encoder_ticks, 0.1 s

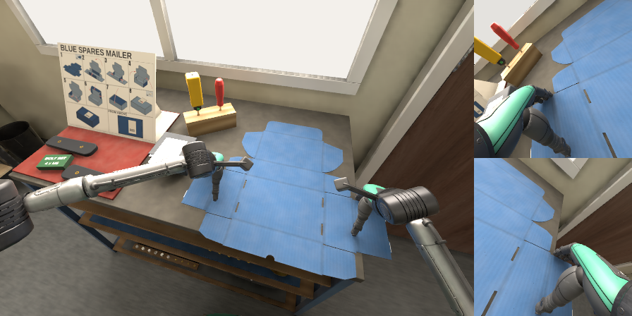R joints 1 27 -9 119 5 -81 41, 445 -265 779, -5 2 -100, 93 -36 -5, 96, tips 15 -12 123, 21 105 124, 4 106 125, -13 107 122, -28 104 102. L joints 55 44 -74 106 26 -71 71, 503 131 779, -6 0 -100, -100 -8 6, 96, tips 15 13 123, 21 -106 124, 4 -107 125, -12 -106 122, -28 -103 103. Torso joints 254. Base. Head 8 41. Camera 132 12 1305, 66 10 -74, 14 -99 -2
2063,2361,1941,3405,2103,1125,2513,96,15,-12,123,21,105,124,4,106,125,-13,107,122,-28,104,102,2670,2550,1211,3254,2347,1238,2851,96,15,13,123,21,-106,124,4,-107,125,-12,-106,122,-28,-103,103,254,0,0,2048,2139,2518

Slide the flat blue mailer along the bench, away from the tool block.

1997,2370,1956,3465,2096,1122,2526,96,15,-13,123,21,106,125,4,106,126,-13,106,122,-28,104,103,2646,2583,1210,3319,2332,1217,2876,96,15,13,123,21,-105,125,4,-106,125,-12,-106,122,-28,-105,102,254,0,0,2048,2138,2516
